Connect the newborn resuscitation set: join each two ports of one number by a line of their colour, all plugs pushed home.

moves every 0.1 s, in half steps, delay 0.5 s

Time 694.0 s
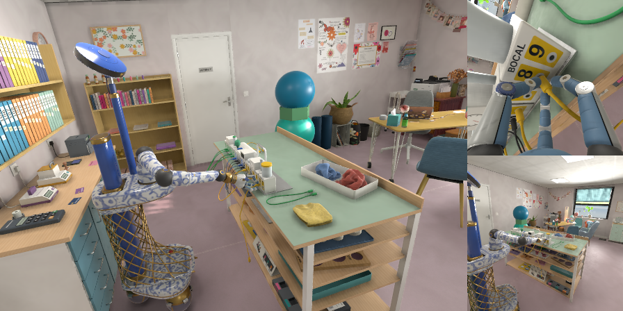C521 R518683602585544527458590488020t500484647i516510647m484509647e396637547

R502496502t500519489i476486483m526485482
Rt500519489i475486482m527485481
R500500500500500502500
hold
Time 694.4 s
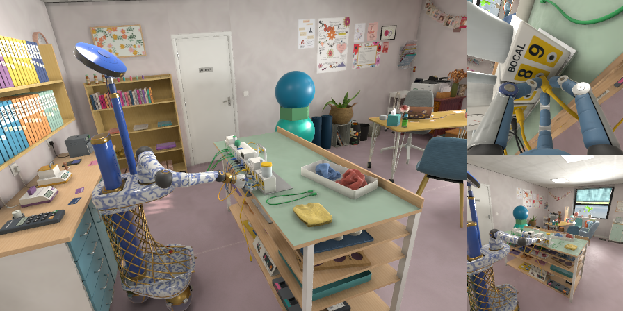C521 R518683602586544527458590488016t500486647i514508647m484509647e396637547

Rt500519489i474486481
Rt500519488m528484480
Rt500520488i473486480
Rm528484479
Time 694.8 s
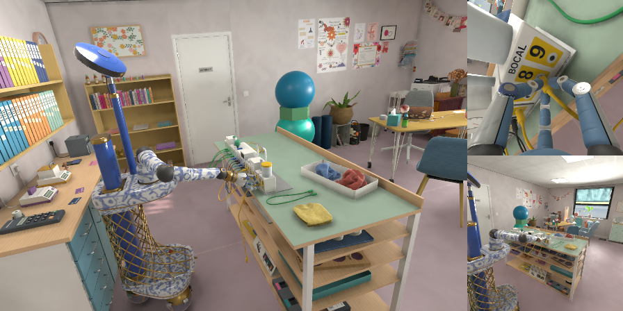C521 R518683603583549526453587486012t500489645i513507646m486508646e399630548

Ri472485479m529484479
Rt500521487i471485478m529483478
Rm530483477
Ri470485477
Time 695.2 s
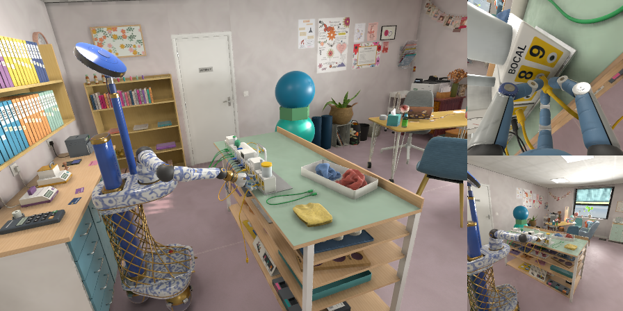C521 R518683603583550527452587486012t500489645i513507646m486508646e399630548

R502500500500500502500t500522486i470484476m531483476
R502502502518498511500i469484476m532482475
R505506505542498523500
R511502502549500524500
